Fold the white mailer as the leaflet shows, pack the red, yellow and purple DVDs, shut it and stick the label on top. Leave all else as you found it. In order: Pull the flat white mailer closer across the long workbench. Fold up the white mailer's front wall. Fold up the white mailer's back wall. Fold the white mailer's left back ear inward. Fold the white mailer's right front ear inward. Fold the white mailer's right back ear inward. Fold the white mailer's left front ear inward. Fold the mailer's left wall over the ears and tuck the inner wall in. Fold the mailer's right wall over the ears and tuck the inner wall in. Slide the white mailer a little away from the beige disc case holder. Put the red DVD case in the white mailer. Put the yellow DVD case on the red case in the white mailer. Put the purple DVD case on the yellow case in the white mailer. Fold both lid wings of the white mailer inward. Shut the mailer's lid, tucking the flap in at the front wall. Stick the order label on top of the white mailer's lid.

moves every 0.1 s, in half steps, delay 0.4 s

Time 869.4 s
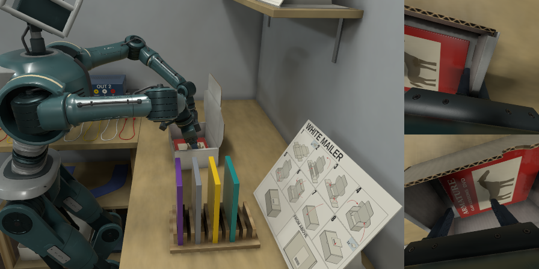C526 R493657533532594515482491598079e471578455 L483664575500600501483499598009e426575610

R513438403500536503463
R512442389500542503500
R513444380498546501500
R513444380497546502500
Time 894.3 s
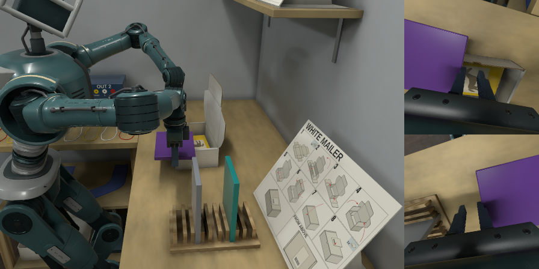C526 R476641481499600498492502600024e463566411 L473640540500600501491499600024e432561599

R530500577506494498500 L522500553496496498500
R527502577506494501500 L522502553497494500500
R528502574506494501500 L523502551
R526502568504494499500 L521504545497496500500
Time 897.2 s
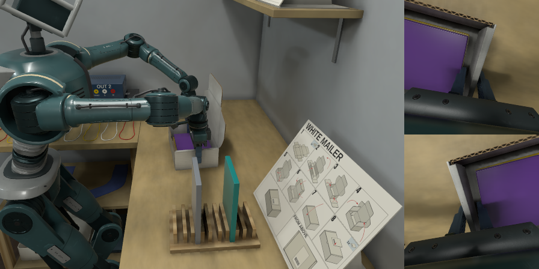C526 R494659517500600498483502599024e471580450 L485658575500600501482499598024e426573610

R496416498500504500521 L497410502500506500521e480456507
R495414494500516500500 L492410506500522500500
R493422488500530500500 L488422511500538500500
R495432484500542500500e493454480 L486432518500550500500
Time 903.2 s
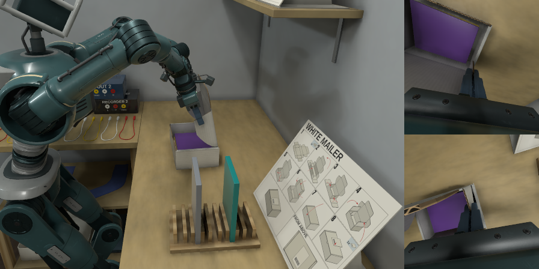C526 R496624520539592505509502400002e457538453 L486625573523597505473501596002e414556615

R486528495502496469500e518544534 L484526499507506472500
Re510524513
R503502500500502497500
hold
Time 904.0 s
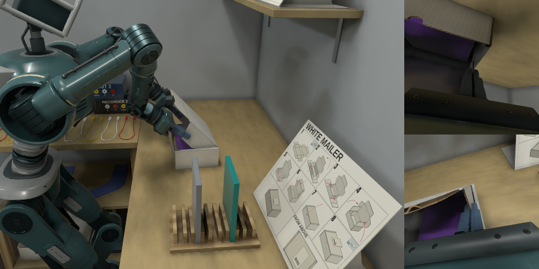C526 R486635518578561514515503401002e458543465 L477637572567573514478503597002e404569624

L500496497
hold
L499498498
hold
hold
L499498498497502500524
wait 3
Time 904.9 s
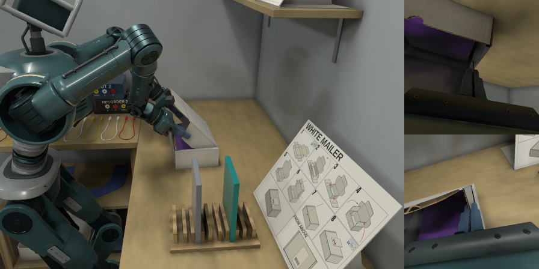C526 R486635518578561514514504401002e458544464 L478637572567573514478502597002e404569624

hold
hold
L489490498
L470470497
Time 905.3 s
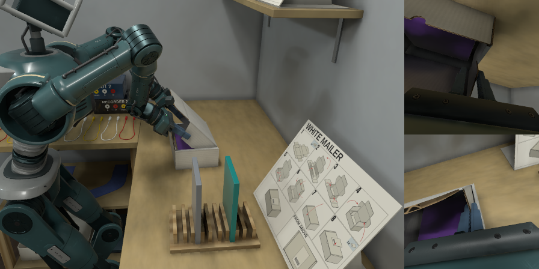C526 R486635518579560513514503401002e458544465 L477636571568573512479504598026e403569624

L459458505
L459464525502500499500
L464476552502502499500e403530534
L469486575503504498500
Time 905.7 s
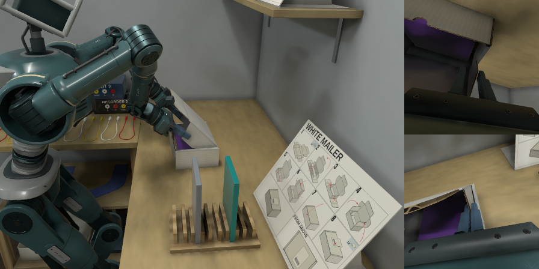C526 R487635518579560514514503401002e458544465 L476635571568573512479504598026e403569625

L480480577508512504500
L496460552515526514500
L510440530519538523500
L515428516521544529500
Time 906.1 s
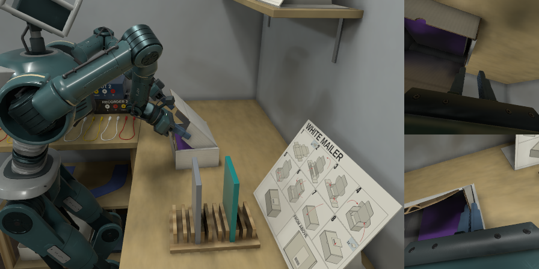C526 R487635518578560514514503401002e458544465 L467628578568572512479503598026e389570630

L516426511521542532500
L516426505518538531500
L518432494512524526534e547440483
L520438483504506519500
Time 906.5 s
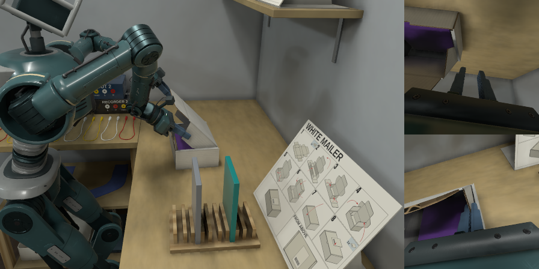C526 R487635518578560513514503401002e459544465 L467619589561579507499492600026e374573632

L520444470496482511500
L523452458488462504500
L523464443484456499540
L522476429486458498534
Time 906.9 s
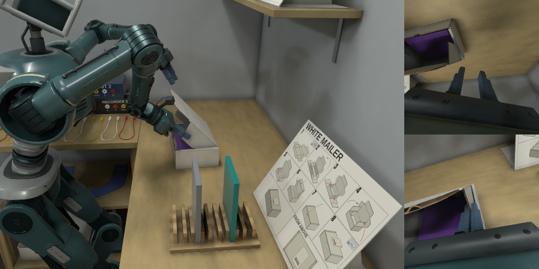C526 R487635518579560513514503401002e458544465 L470604589545589503524485596034e382563630

L522492412489468498500e561452455
L520506396492480499500e567454446
L519516384494488499500e574460438
L516520381494490499500e576466428
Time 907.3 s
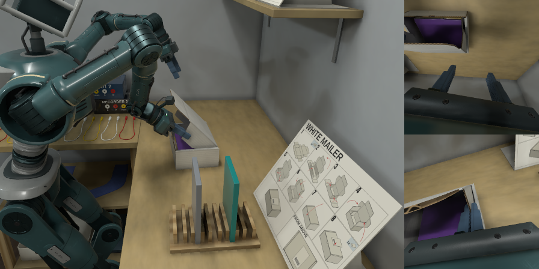C526 R487635518579560513514503401002e458544465 L475594579542591507499493600070e393553624

L511526397494492499500e564476438
L499540431
R500500500500500500524 L489552466
L482560486
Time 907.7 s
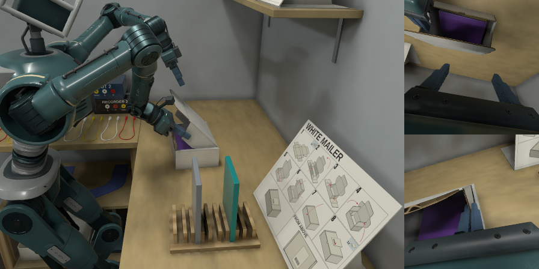C526 R487635518579560513514503401002e458544465 L478595560541591508486498599090e407544613

R489492498e504502492 L484548495
R466476495e506502481 L490526500
R459468475e503490468 L496506501
R474472445e499476451
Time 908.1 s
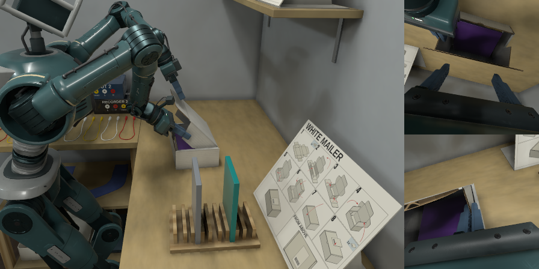C526 R487635518578561513514503401008e458544465 L479605544542591508482500598090e417541603

R496480418498500501500e500474426
R509488398497498502500e509494388
R523492413496498511534e512510372 L489510498504496502500
R540498450494498522500e505516386 L468528494512490503500
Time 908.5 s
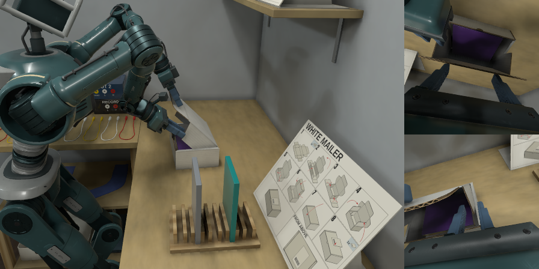C526 R482631516578561513514503401026e459543461 L477609544542590508482500598090e418543604

R552498484491498532500e498516414 L454544492518486504500
R554498495492498536500e498520434 L450550493517482502500
R555498497493498538500 L451552491514478502500
R556500496493498535500 L456554491512474499500
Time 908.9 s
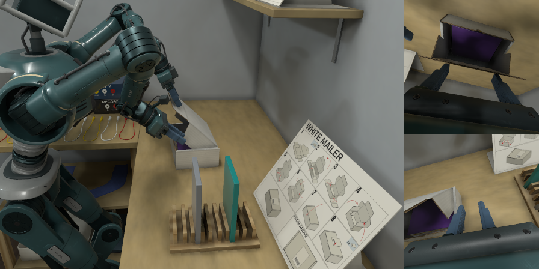C526 R484628497575565513515502401034e460541440 L475611543541591510481498598090e419543604

R560510500494496532540 L462558493509470498500e542504442
R564526505495496526500 L465558493506468495500
R572544509495498521500 L470558493502466493500
R578562512496500515500 L471560491498466491500
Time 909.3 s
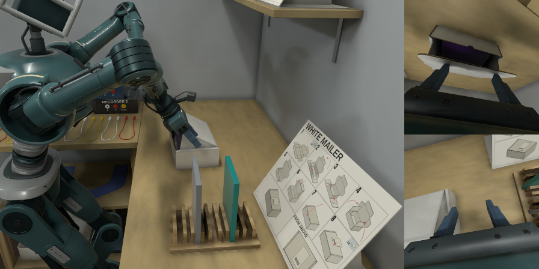C526 R495628495556582510516500401060e460544426 L465621541538589526467487594090e425541595

R584572515497500512500 L477560492494464489500
R585576517498500511500 L480560493493460488500
R565558514499500508500 L486546495494468489500
R532530506 L494522499497484492500
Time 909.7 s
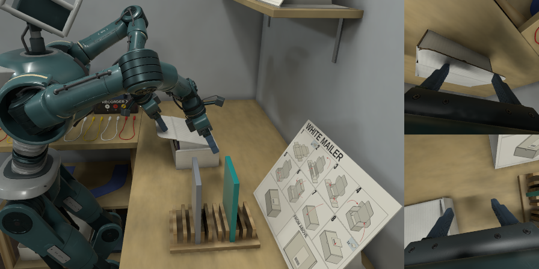C526 R509634497540591507518500402085e464550428 L459633540535586537446486583090e433543583

L498504501
L498500501
hold
hold
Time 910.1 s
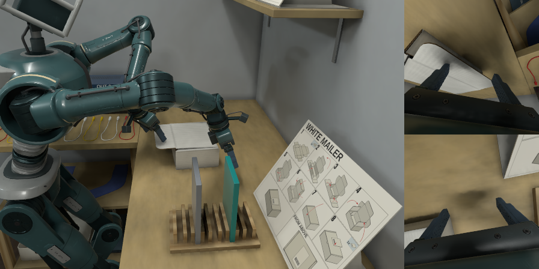C526 R523647499533594506517500402100e470564437 L455643538533585542428493569090e440551576

R491502549
R481504596
R476506622e497516604
R477508619e490518604 L501504502497500500500e497496502
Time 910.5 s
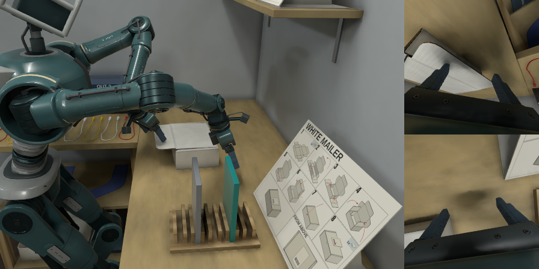C526 R524648500533594506518500402100e470565438 L455643538533585542427495568090e440552576

R477508617 L502516499483502498500
R475510613 L502532499467506492500e486532572
R475514603 L502540499457512492500e477566609
R475520591 L502538499457516492500e463586625
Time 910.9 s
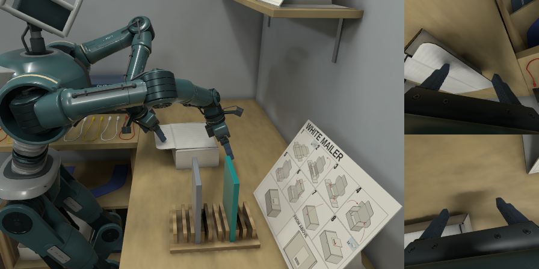C526 R521649518533594506518500402100e470568451 L455643538533585542427495568090e440552576

R482528566 L504536499461522494500e446592625
R489536543 L507534502465528493500e434576606
R497528520 L511530504472534493500
R496514508 L509526506480538493500
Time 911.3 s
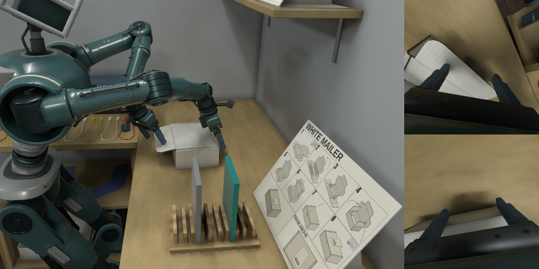C526 R515651541533594505518499402100e465574472 L455649538540590519431516571090e437558589

L512518506488542494500e446522548
L512508506495542494500e455514536
L519482509498534491500e462492526
L526454505498524491500e467480519
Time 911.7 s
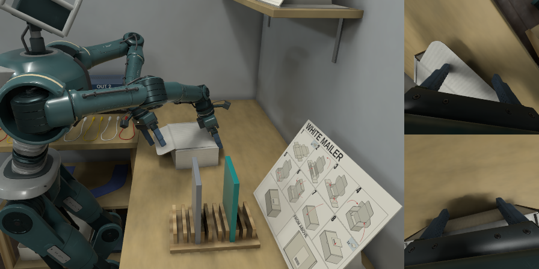C526 R514656548534594505518499402100e460581483 L457654538546588488449538577090e424572611

L539436506498516491500e474468512
L546436505e488460501
L542452506508494501500
L534472505520480507500
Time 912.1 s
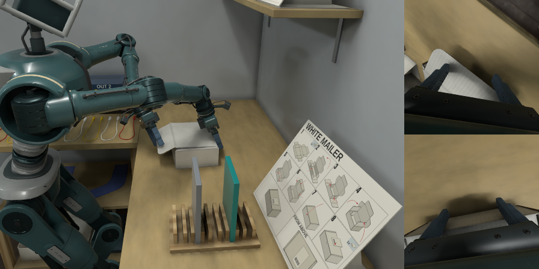C526 R514656548534594505518499402100e460582483 L458655540545585472470544585091e414575620

L525488504530472510500
R493506500 L522492503536474508500
R496514501 L524492505539490506500
R498522501 L526496508541510505500
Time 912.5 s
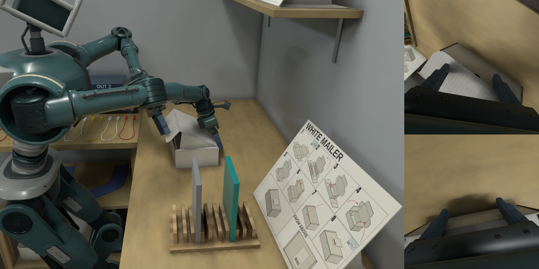C526 R514656548534594506518499402100e460582483 L465642541545585472472543586090e411568621

R501528502e497528502 L522504509537522503500e534470452
R501532502e498532501 L516514508531526502500e527480460
R501534502 L509516506521524502500
R501534502 L508516504513518500500
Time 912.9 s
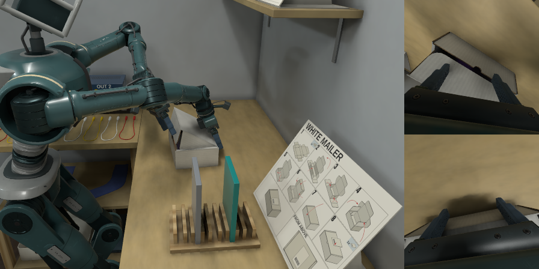C526 R514656549534594506519499402100e460582483 L469640541543590498461520590090e423561609

R498530501 L505512504506510501500
hold
hold
hold
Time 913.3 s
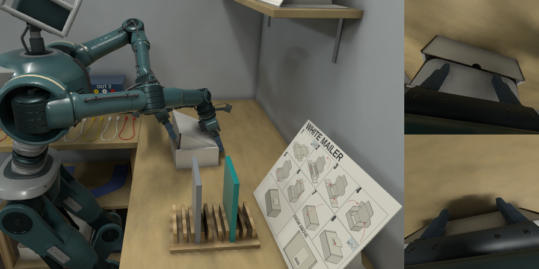C526 R515660549534594505519498402100e459587485 L471643542541591507478502598090e428557602

L483478498502500499500
L466456495502502499500
L480438497
L508436501
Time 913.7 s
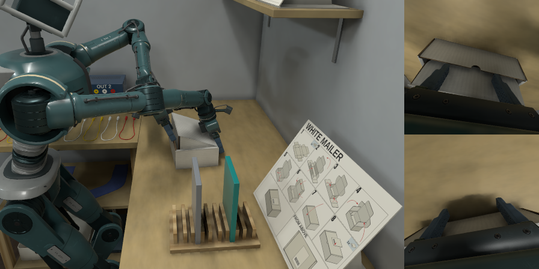C526 R515661549533594505519499402100e458588485 L471644542541591507481500598090e429558602

R498516501 L540454507e486474501
L557482510
L549520509
R497510502 L528546504
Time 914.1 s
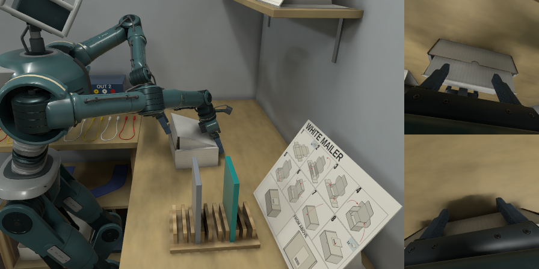C526 R515661549533594505518499402100e458588485 L467634542542591507482500598090e426554603

R487476500 L510556503
R478430497 L500552500
R474400492 L494546499e514522495
R474402485500498497460 L493542498e512518493
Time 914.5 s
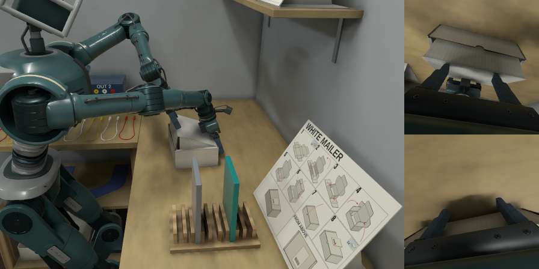C526 R515661549533594505518499402100e458588485 L476633543541591508482500598090e425552603

R479412458499490496460 L494528499
R484422428497484492460 L497506500
R488428400494478489460 L497466500
R490434386492474486464 L497434502500506500460
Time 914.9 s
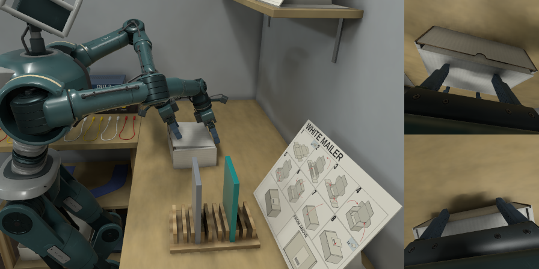C526 R510647548534594506518500402098e462578479 L476643543542591508482500598090e429558601

R489438378492472486500 L490430510504520502460
R489438378492472486500e482438369 L481448519508534507460
R491438377492472486500e471446367 L476466525511548512460
R491438377492472486500 L474476529514558512460
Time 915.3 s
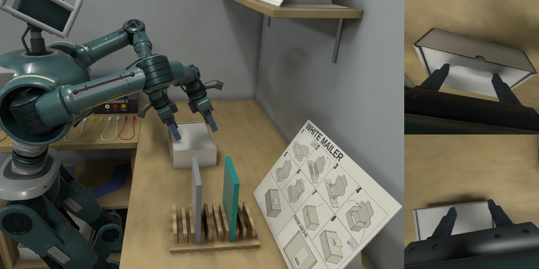C526 R507631532539592508530496405062e466561461 L475641543542591508483500598090e429558601

R491438377491472484500 L471482531515562514468
R491440377491472484500 L471484534515562514500e455494531
R493444376491472484500 L471482534515562514500
R496452374491470484500e421520367 L471482534517562512500
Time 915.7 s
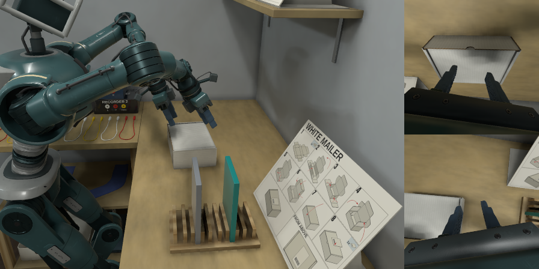C526 R505618507547587513547487413040e463548434 L471631548537593502510494599055e420552608

R498462370491468484500e415542372 L471482534517564512500
R500472368491468484500e408560379 L470482537515564514500
R503484366490468483500 L470482537515562514500
R507492368489466481500 L472482536515562514500
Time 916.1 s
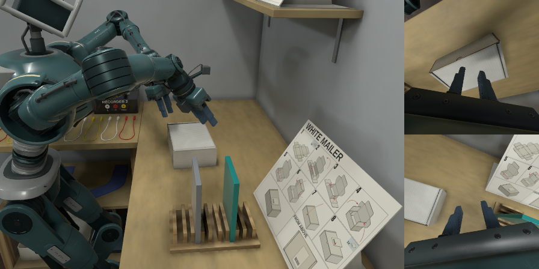C526 R503606482553582519562477425040e452545406 L465627554527596498552487584028e411551614

R507494365489466481500 L472482536515562514500
R507494365490466483500 L473484535514558512500
R506494366490464483500 L482490523510538507500e486496505
R506498366490464480500
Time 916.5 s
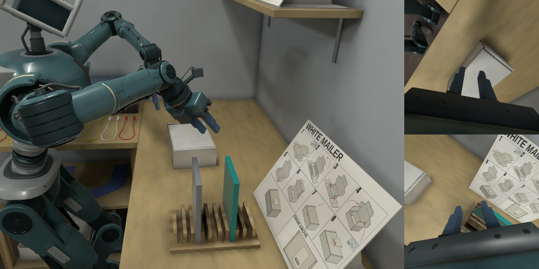C526 R503601455558577527574465443040e433557380 L459623562516599498585487551028e404552619

R506504371490464480500
R508512377489464481486 L499500498500500500500
R515526389489466481500 L500500500
R521544400491466482500
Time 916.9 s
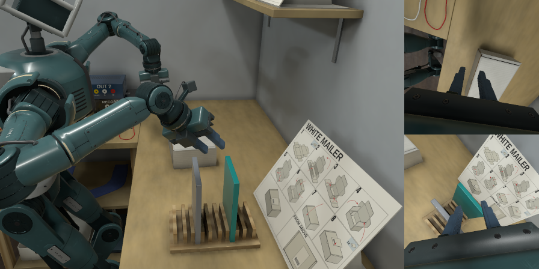C526 R505599428559571538580452465040e414579367 L454620568509600502598491520028e399553622

R527564413491468482500
R533578423490468483500
R535586429490468483500
R533588431490468483500
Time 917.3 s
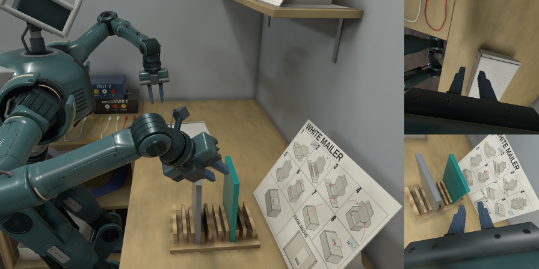C526 R507603403558566548579439488026e405589366 L454620568509600502598491519028e399553622

R533584433492470483500e576456518 Le500500500
R531578437492474483500
R525562454495480486500
R517534475496490491500
